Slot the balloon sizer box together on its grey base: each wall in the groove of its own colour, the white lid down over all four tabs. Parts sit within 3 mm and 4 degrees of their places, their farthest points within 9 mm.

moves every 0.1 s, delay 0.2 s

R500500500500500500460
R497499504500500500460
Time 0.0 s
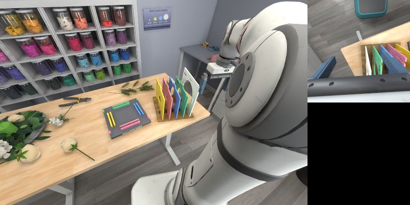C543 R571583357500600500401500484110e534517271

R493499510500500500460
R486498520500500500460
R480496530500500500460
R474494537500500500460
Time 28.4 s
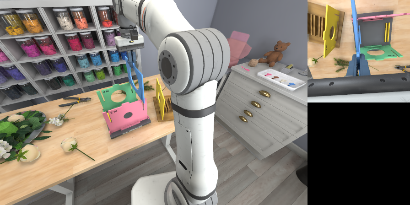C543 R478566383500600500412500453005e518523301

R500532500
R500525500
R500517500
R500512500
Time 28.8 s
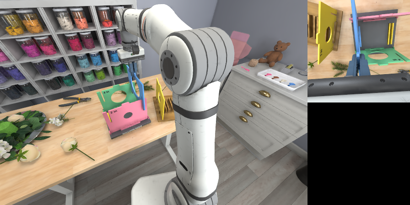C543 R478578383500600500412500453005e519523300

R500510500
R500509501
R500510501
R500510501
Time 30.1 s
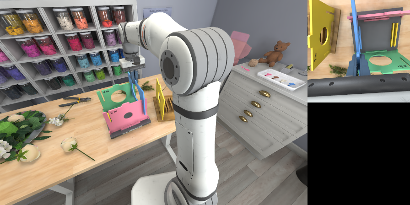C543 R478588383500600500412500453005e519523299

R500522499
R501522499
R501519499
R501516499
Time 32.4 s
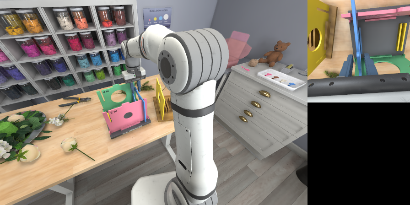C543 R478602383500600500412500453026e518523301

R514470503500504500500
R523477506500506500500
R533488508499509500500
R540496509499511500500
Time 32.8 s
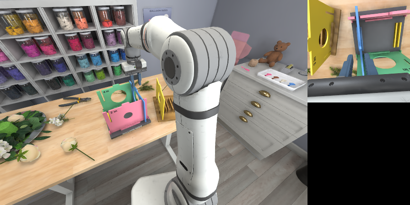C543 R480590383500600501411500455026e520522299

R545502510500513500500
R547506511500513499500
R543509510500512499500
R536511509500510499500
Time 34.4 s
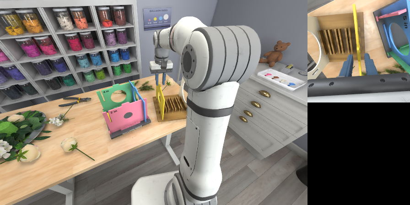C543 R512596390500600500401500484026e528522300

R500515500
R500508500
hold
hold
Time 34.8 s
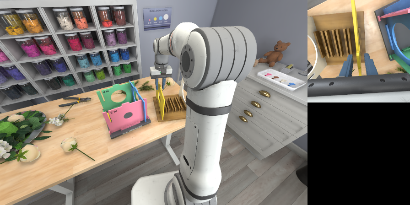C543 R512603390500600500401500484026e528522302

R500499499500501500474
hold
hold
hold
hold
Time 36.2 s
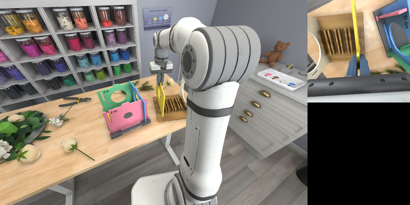C543 R512594390500600500401500485005e528522300

R499444500500499500500
R497447499
R490453497500499500500
R481460493500498500500
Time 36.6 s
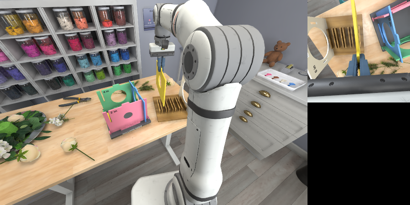C543 R512571390500600500401500484005e528521299

R469472488500496500500
R460482485500495500500
R452489482500494500500
R447492480500493500500
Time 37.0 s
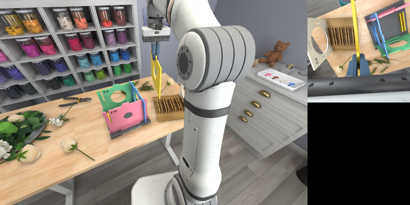C543 R503557387500600500402500480005e526522300

R446494479500493500500
R447494479500493501500
R447494479499493501500
R446494479499493501500
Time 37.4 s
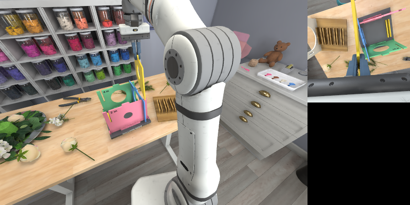C543 R482554379501600500404501472005e520522299

R446495479500493500500
R447495480500493500500
R449495480500494501500
R451499481499494501500
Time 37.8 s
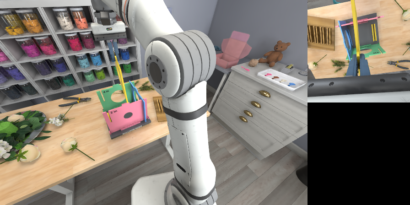C543 R460552370501600500407501462005e513524299

R459505484499495501500
R469512488500496500500
R482516493500498500500
R491517496
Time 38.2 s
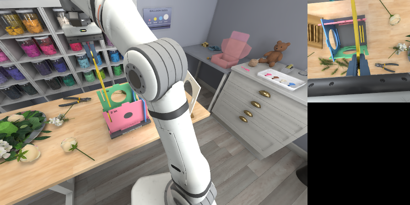C543 R442552364500600499411500455005e503527302

R497511498
hold
hold
R501500500500499500500
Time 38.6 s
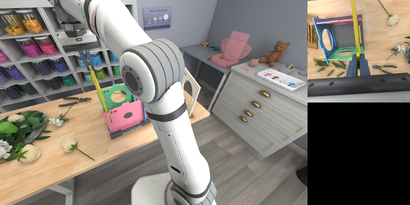C543 R438558362500600500411500454005e501528301

hold
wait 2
R500502500
R500505499
R500508499
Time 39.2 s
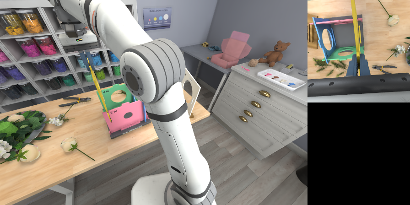C543 R438558362500600500412500453005e501527301

R500511499
R500514500
R500518500
R500524499
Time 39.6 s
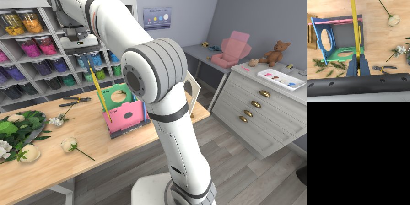C543 R438561362501600500412500453005e502527300

R500530499
R500534500
R500533500
R501526500
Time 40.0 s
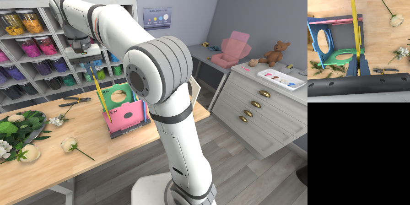C543 R438570362500600500412500453005e504526298

R500518500
R500511500
R500509500
R500509500
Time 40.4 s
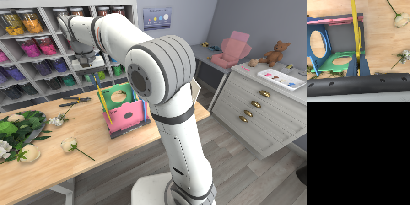C543 R438581362500600499412500453005e505525298

R500509500
R500509500
R500508500
R500505500
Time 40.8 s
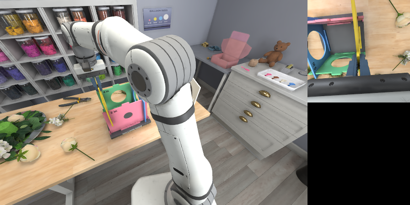C543 R438584362500600500412500453005e505525298

hold
hold
R500506500
R500512500
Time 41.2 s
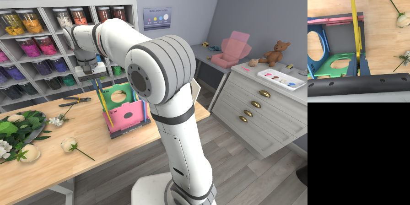C543 R438586362500600500412500453005e505525297

R500518500
R500520500
R500523500
R501522500
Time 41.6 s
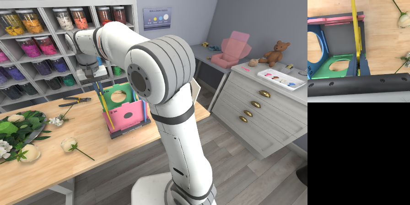C543 R438591362500600500412500453005e504525298

R501519500
R501516500
R500514500
R500513500
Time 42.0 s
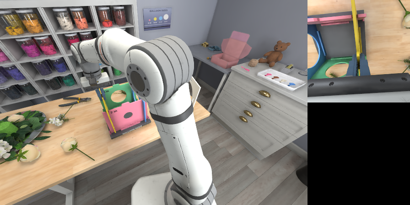C543 R438599362500600500412500453005e504526298

R501511499
R501509499
hold
hold
R500505500
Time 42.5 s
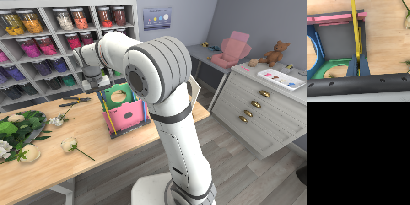C543 R438603362500600500412500453005e503526299

R500501500500500500521
hold
R500500500
hold
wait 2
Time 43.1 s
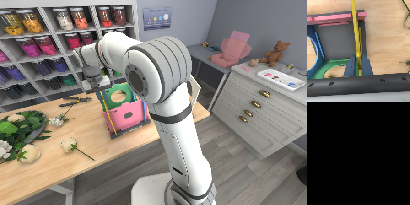C543 R438603362500600500412500453018e503526299

R500498500
R501491500
R502482500
R507473501500501500500
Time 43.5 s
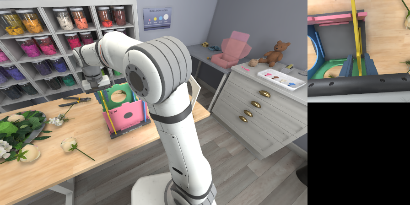C543 R438602362500600500412500453026e503526299

R513470503501502501500
R525473506502502501500
R537480508502503501500
R546487511502504501500
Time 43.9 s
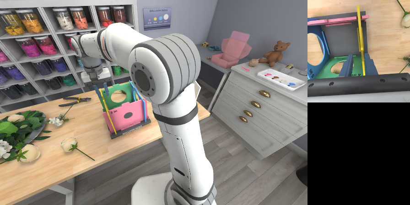C543 R442592363499600501411500454026e506525297

R551492512503504501500
R553494512503504501500
R554495512503504501500
R554495513503505501500
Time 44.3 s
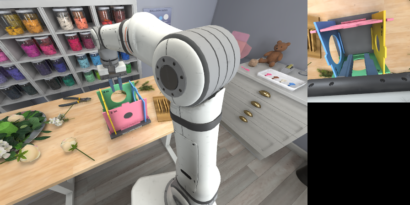C543 R460587367498600504409500459026e516521291

R555495513503505500500
R553494512503504500500
R552495512503504501500
R553495512503504501500
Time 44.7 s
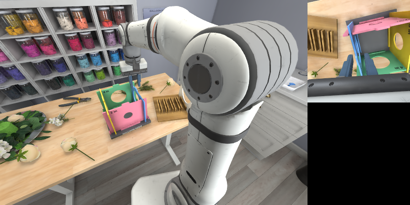C543 R482585372497600508406500465026e525519285

R554495512503505501500
R554495512503505500500
R554495513503505500500
R554494513503504501500
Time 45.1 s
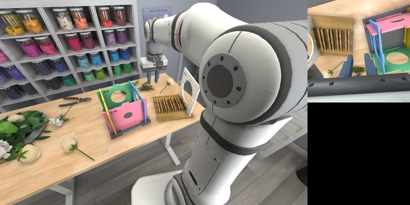C543 R504583377495599512404499470026e530518280

R555494513503504501500
R555494513504505501500
R554495513504505500500
R553496512503505500500
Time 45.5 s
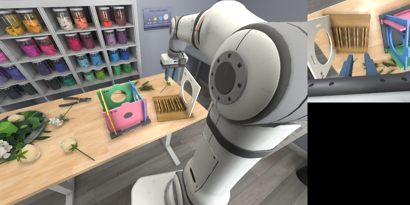C543 R526581381494598516403498476026e533517279

R552497512503504500500
R548499512502504501500
R540502509502503501500
R528505506502502500500
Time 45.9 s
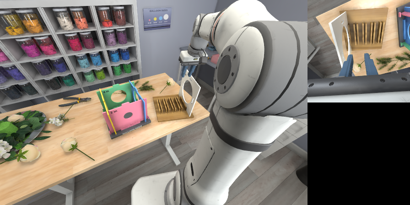C543 R547579386494597522402498482026e535518281

R517507504
R508505502
R503502501500501500500
hold
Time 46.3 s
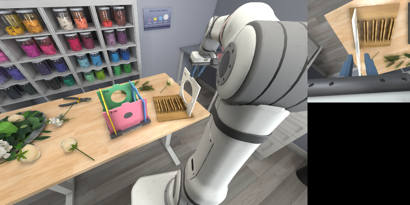C543 R558581389494597523401497484026e537518285

hold
hold
R499504501
R499509502
R499514503
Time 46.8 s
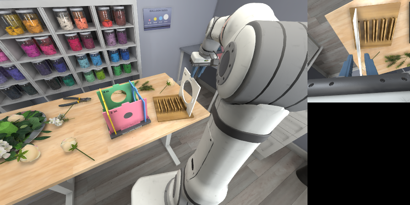C543 R558581389494597523401497485026e538518285

R500517504
R499516504
R499512503
R499506502
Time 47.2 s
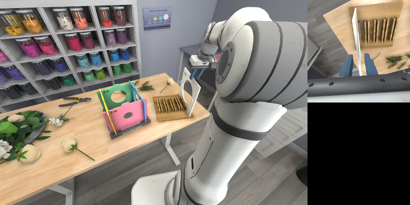C543 R558586390494597523401497485026e538519287

R500502500
hold
R501500500500500500474
hold
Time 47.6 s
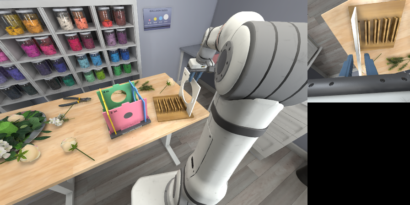C543 R558590391494597523401497485026e538519288

R500500500
hold
hold
hold
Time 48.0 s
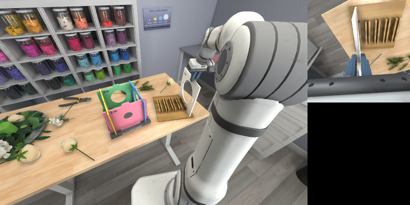C543 R558590391494597523401497485006e538519288

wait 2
R500490500
R500480500
R500467500500499501500
R499458500499499502500
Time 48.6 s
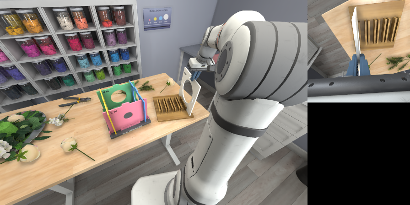C544 R558587391494597523401497485005e538519288

R498450500498499506500
R498448500497499509500
R497446500496498513500
R496447499495497516500
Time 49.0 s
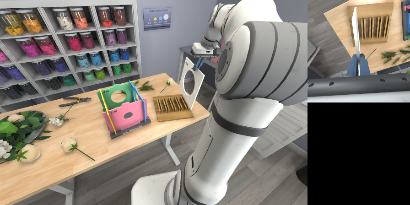C543 R557570391488597521402492484005e539519288

R493450499495497518500
R490456498495497518500
R482471497494497518500
R473487496494497518500
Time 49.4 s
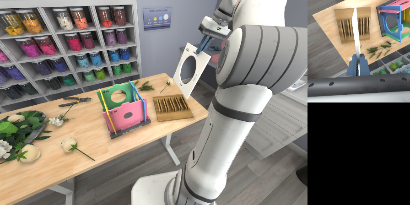C543 R555549390467593514407469482005e543521297

R463505494494497518500
R457516492494497519500
R452524491494497519500
R451527492494497519500
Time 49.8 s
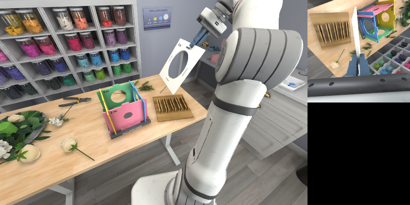C543 R543546388444583504418446481005e545523302

R451528492494497518500
R452526492494497518500
R453526492494497518500
R453526493494496518500
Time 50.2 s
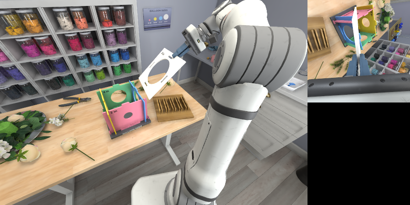C543 R524556385425566495436425483005e542522299

R453526493493496518500
R453526493493497518500
R454527492494497518500
R456527492494497518500
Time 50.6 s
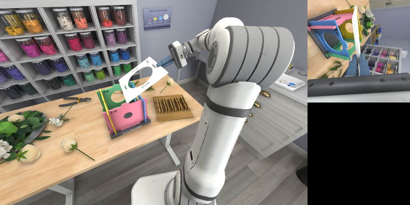C543 R505566382411544486458410488005e540522300

R460529493494497518500
R466531495494497517500
R476533496495497515500
R485534497495498513500
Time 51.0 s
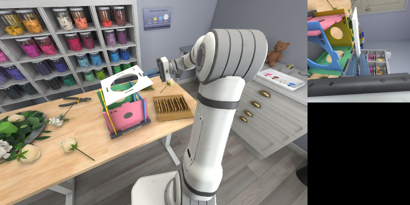C543 R488577379404519479482402494005e537524307

R493529498497499509500
R498522498498499506500
R500512499
hold
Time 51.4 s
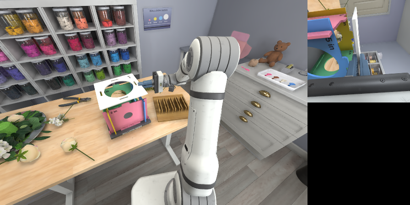C544 R482590378403502476498400499005e535530319

hold
R500499499
hold
R500500500
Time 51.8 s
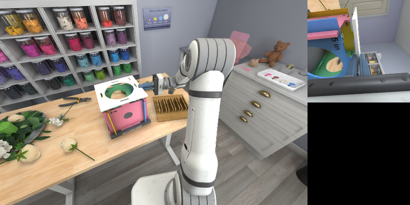C543 R482592378403501476499400500005e536531322

R500502499500500501500
R500504499
R501506499
R501506499501500501500
R501506499
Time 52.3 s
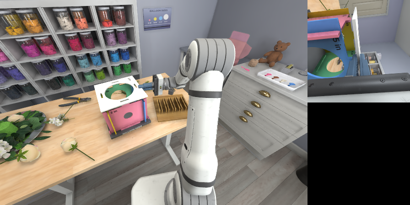C543 R482593378403500476500400500005e535532322

R500506500
R500506500
R500506500500500500500
R500506499500500498500
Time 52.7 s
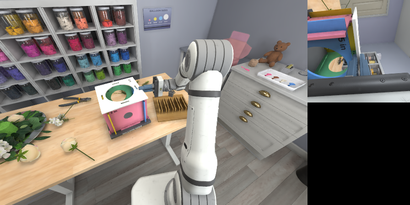C543 R482596378403500476501400499005e536533324

R500507500
R500507500501500497500
R500507500501499495500
R500506500
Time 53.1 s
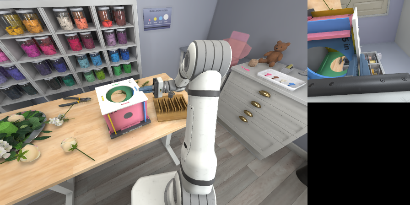C543 R482598378403499476501400499005e536533325

hold
hold
R500504500501500496500
hold
